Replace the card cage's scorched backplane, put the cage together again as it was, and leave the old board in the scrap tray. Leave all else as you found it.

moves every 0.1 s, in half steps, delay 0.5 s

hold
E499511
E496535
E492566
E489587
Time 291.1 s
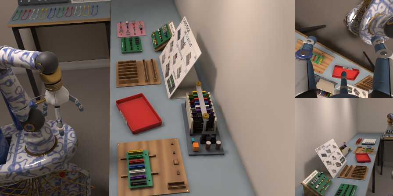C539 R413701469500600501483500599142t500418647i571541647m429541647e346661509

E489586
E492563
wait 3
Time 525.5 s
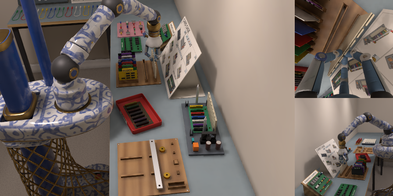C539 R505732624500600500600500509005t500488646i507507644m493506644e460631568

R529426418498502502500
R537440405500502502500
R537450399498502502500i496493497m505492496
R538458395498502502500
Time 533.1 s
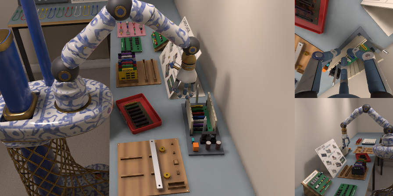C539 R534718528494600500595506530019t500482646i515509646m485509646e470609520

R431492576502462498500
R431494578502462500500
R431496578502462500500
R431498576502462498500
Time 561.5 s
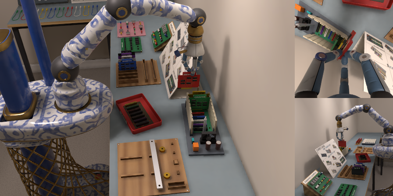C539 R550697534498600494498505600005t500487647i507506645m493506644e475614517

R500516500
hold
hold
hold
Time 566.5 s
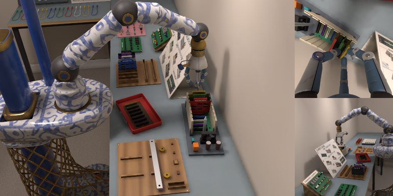C539 R546710537500600492499508600020t500482647i516509647m485509646e476615520

R420504585
R422504585502498500500
R420506585
R420506585504498500500
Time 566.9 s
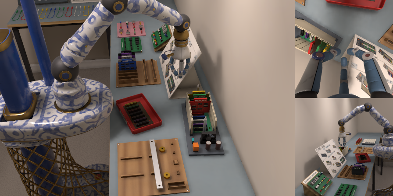C539 R530708555500600494497506600020t500482647i516509647m485509646e467608526

R420510585
R422512585502498502500
R422512585502498502500
R420512585504498500500
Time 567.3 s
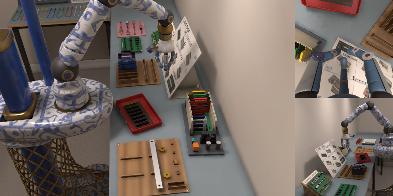C539 R513710573500600495496505600020t500482647i516509647m485509646e460605533

R420514583
R422516583502498500500
R424520584502498500500
R424524582504496500500
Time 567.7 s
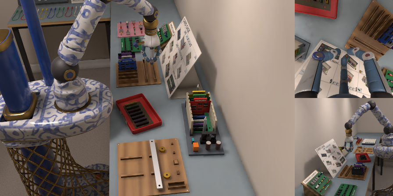C539 R497712592500600496495504600020t500482647i516509647m485509646e455605541

R433524570
R447526555504498500500
R469524533
R487520513
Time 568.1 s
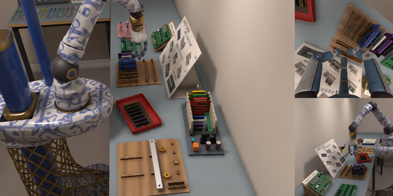C539 R481716609500600497493503600020t500482647i516509647m485509646e451607550

R498512502
hold
hold
hold
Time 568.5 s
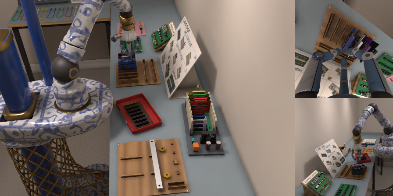C539 R470721621501600499492501600020t500482647i516509647m485509646e449612558

hold
R500504500
R500510500
R502516502
R502520502500498502500t500503500i497498500m501499501
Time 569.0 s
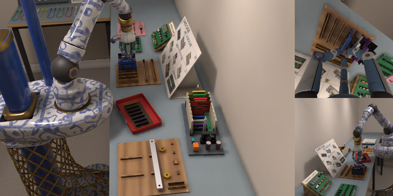C539 R469722622500600500492500600020t500482647i516509647m485509646e449612559

R500524500t500505500i495497500m503498501
R500522500t500505500m504497500
R498514500t500504500i496498500m505497500
Rt500503498i497497498m503498498
R500502498t500507496i493494495m507495495
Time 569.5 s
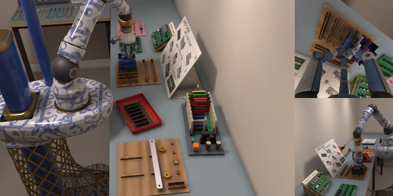C539 R469725622500600500492500600020t500482647i515509647m485509646e450614560

Rt500510494i490492493m510493493
hold
Ri491493494
R500484500i493493495
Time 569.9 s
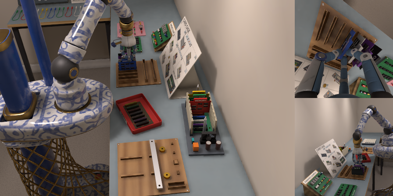C539 R469729622500600500491500600011t500486647i511507647m488507647e451616561

R500456500t500509496i493493495
R507434493
R520430480500502500500e485466467
R538436459
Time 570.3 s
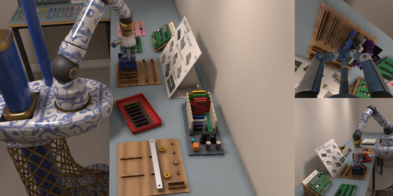C539 R469729622500600500491500600006t500487646i507506645m493507644e451616561

R554444441498502500500
R565452426
R569460420498502500500
R572466418498502500500
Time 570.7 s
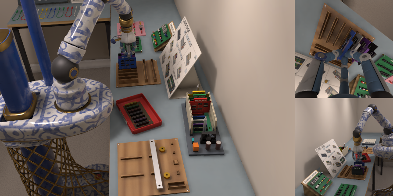C539 R470719621500600500491500600005t500487646i507506645m493506644e449610556

R574470418496502500500
R574474416
R572478416498502500500
R574480414
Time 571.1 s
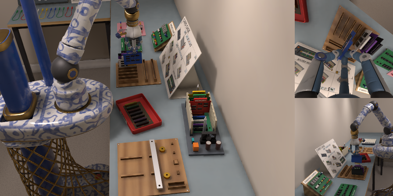C539 R482708608500600500492500600005t500487646i507506644m493506644e449604545

R574482414498502500500
R574484416496502500500
R574486416
R574488414498502500500
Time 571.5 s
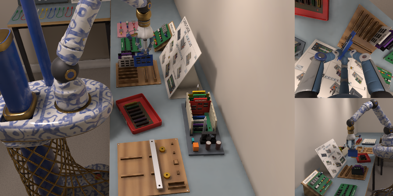C539 R497702591500600498494502600005t500487646i507506644m493506644e451601536

R574488414
R574490414498502500500
R574494414
R576496414498502500500
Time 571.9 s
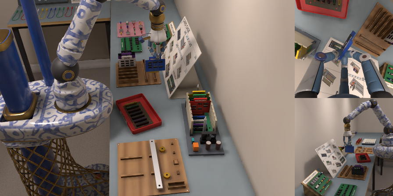C539 R512699573499600497495503600005t500487646i507506644m493506644e455601529

R576498414498504500500
R574500414
R574502414498502498500
R574508416
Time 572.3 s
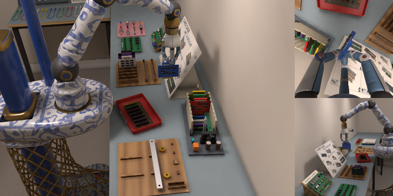C539 R527696555499600496496504600005t500487646i507506644m493506644e462604523

R571514420498502500500
R560522431498502500500
R545530448496502498500
R527534468498502498500
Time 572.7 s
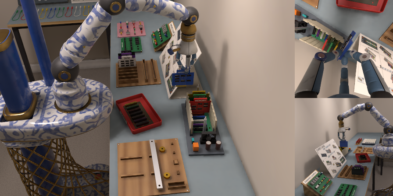C539 R543696537498600496498504600005t500487646i507506644m493506644e471610517

R511532487
R502522496
R498510500
hold
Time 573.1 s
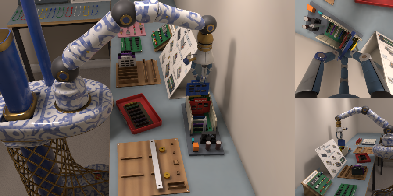C539 R557700521498600494499506600005t500487646i507506644m493506644e480620513

hold
R500500500
R500504500496500500500
R498508498494500501500
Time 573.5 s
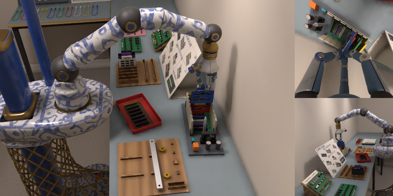C539 R559706518499600494500506600005t500487646i507506644m493506644e482622512

R496510498494500501500
R498510498
R498510498
R500512500
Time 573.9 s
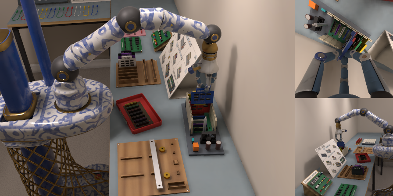C539 R559706518499600493500507600005t500487646i507506644m493506644e482622512

R500512500
R500512500
R498512500
R498510500
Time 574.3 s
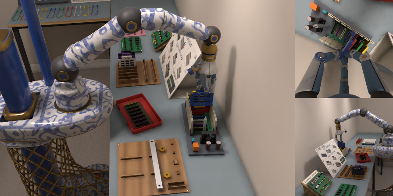C539 R559708518498600490500510600005t500487646i507506644m493506644e483623513

R500504500
hold
hold
R500516500
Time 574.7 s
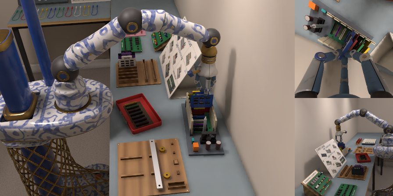C539 R559711518498600490500510600005t500487646i507506644m493506644e483624513

R500534500
R500544500
R500544500
R498540500
R498530500
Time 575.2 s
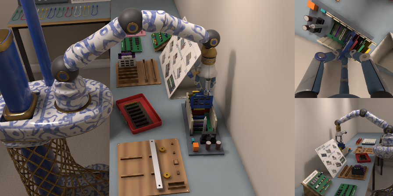C539 R559712518498600490500510600005t500487646i507506644m493506644e484625513

R498516500
hold
R500500500
hold
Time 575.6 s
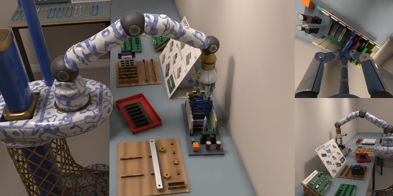C539 R559721518498599490500510600005t500487646i507506644m493506644e486628514

Ri493494495
Rt500506497i497496497m503496498
R500498500t500501499i503499500m497499501
Rt500497500i507502502m493502502
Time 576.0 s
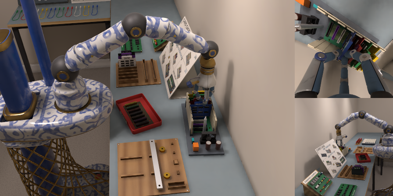C539 R559724518498600490500510600006t500486646i507506644m493506644e486629514

Rt500497500i508502502m493502502
Ri507502502m493502502
Ri505502502m495502502
Ri504502502m498501501
Rm501500500
Rt500499500i504503501m500501500
R500486500
R500466502m499500500
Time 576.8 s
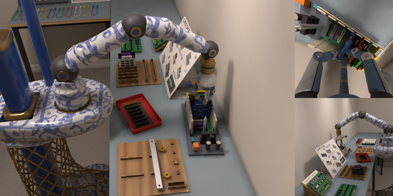C539 R559724517498600490500510600017t500483646i514507646m486508646e486629514

R491458513i501502500
R475462528502500500500i498500499
R457472552i498499499
R441478571502498500500
R430484586i499499500
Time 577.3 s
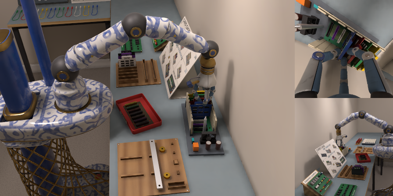C539 R559722518498600490500510600021t500482646i517509647m485509647e485627513

R428488590502498500500
R428490590502498500500
R428492590504498502500
R426494590504498502500
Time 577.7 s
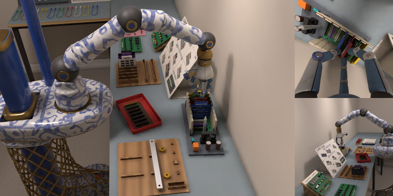C539 R552715525499600491500509600021t500482646i517510647m484509647e479619517

R428496590
R426498590502498500500
R426498590
R426500590502498500500
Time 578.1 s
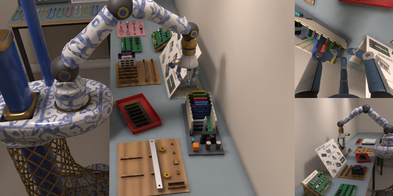C539 R537713544499600492498508600020t500482646i516509647m484509647e470611524

R425500592502498502500
R427502592504498502500e472496542
R428502590e472498542
R428502590502498500500
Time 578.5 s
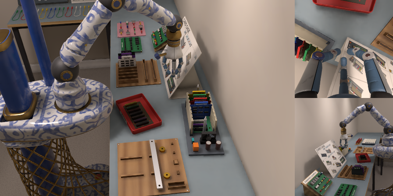C539 R522712563499600494497506600020t500482646i516509647m484509647e463607531

R428504590502498500500
R428506590
R426508590504498500500
R428508588
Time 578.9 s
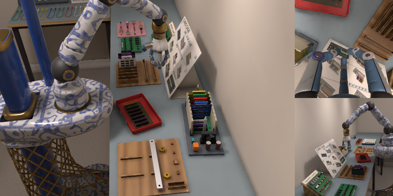C539 R507712582499600496496504600020t500482646i516509647m484509647e457606539

R428510588504498500500
R428514588
R430518586504498498500
R441522571504498498500
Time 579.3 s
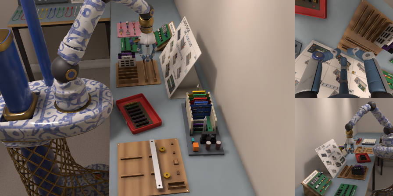C539 R492713601499600496495504600020t500482646i516509647m484509647e453607548

R455528554504496500500
R473526532
R491522513
R500514500
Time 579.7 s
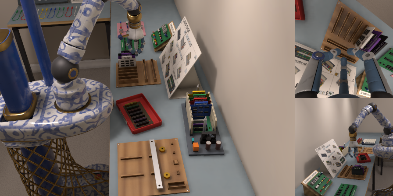C539 R477716620499600498493502600020t500482646i516509647m484509647e449612559

hold
hold
hold
hold
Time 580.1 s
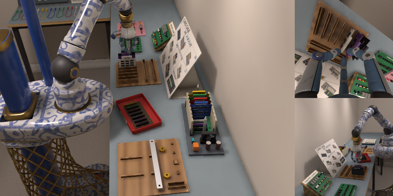C539 R468721630500600500492500600020t500482646i516509647m484509647e447617564

R500502500
R500506500
R500512500
R500520500t500502500i498499500m503499500
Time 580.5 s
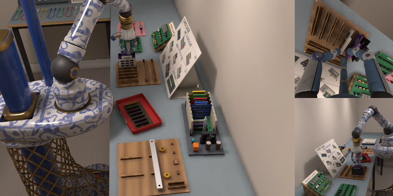C539 R469723630500600500491500600020t500482646i516509647m484509647e448617564

R498524500t500505500i496498500m505498500
R498524500i496498500m505497500
R500514500t500505500i495497500m505497500
Rt500502499i498498499m503498498
Rt500505497i494496496m506495496
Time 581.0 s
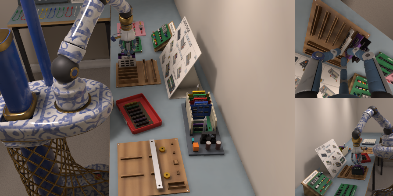C539 R469725630500600500491500600019t500483646i515509647m485509647e448618565

Rt500509495i490493493m510493493
R500496500t500510495m509493494
R500470500t500510495m508493495
R502444498i493494496m508493495
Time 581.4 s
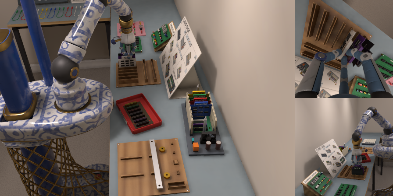C539 R469728630500600500491500600011t500486647i511507647m489507647e449619566

R511432485500500498500
R525434468
R543442446498502500500
R557450429
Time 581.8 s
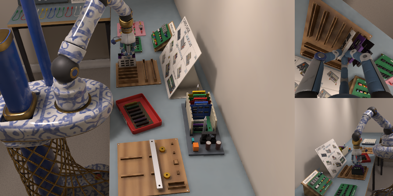C539 R469726630500600500491500600005t500487646i507506644m493506645e448618566

R564458417496502502500
R566464416
R566470414
R568474412498502500500
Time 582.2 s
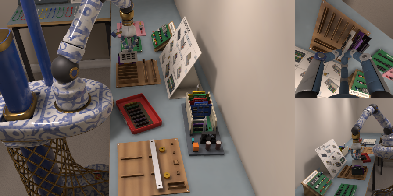C539 R474713624501600500492500600005t500487646i507506644m494506645e447611558

R568476412
R568478412498502500500
R568480412496502500500
R568484412
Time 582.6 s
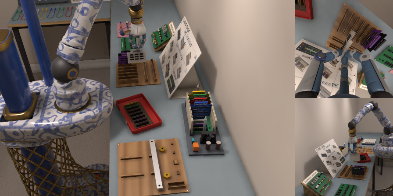C539 R487705606500600499493501600005t500487646i507506644m494506645e450604546

R568486412
R568486410498502500500
R570486410
R570488412498502500500
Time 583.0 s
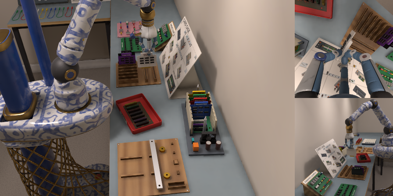C539 R501701587500600498494502600005t500487646i507506644m494506645e452601536

R568492412
R568492410498502500500
R568494410
R570496410498502500500
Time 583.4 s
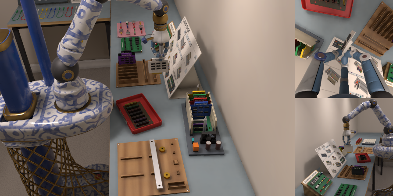C539 R515698569500600497495503600005t500487646i507506644m494506645e455601529

R570498412
R570500412498502498500
R568502410496502498500
R568506410
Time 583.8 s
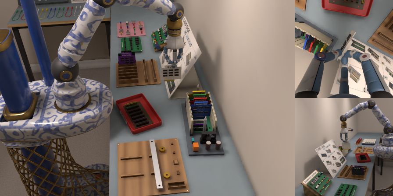C539 R530696550499600496496504600005t500487646i507506644m494506645e461603523

R566512412498502500500
R563518419498502500500
R550526436
R534534457498502498500
